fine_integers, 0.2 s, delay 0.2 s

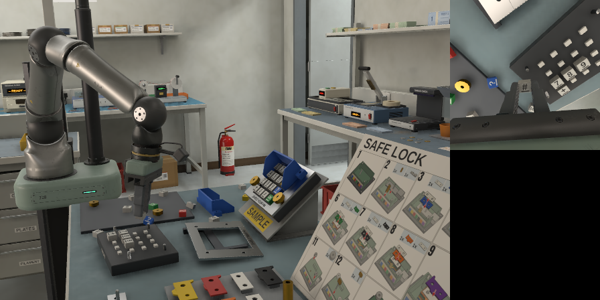R 581 227 66, 0 -15 -99, 86 -50 8, 20. Base. Camera 1634 119 428, -94 28 -21, 29 96 -3
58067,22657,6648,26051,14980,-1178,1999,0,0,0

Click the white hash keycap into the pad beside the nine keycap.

67423,17165,6375,21799,22379,-246,898,0,13,0
